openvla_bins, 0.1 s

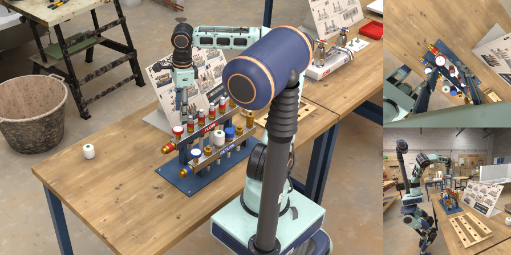R -36 -60 1703, -3 79 61, -24 -59 77, 55. Base. Camera 1253, 0 -78 -62

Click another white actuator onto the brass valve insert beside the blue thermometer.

108 131 132 128 128 128 101 128 128 128
